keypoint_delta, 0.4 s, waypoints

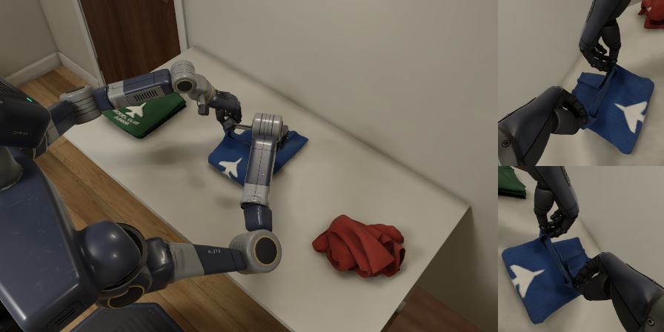R 53 980 880, 0 100 0, 19 0 98, 0, tips 17 44 124, 21 58 125, 5 56 125, -12 52 122, -28 54 109. L -60 979 972, 0 100 0, -96 0 -29, 0, tips 16 -44 124, 20 -58 125, 4 -53 125, -13 -51 122, -27 -53 109. Base. Camera 1897, 0 77 64, 100 0 0

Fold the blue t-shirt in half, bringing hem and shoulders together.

R505500506502500500502500500t503533482i499483493m500491496r500500500l500500500 L505500504498500500498500500t504468482i499517493m500510495r500500500l500500500 B500500500
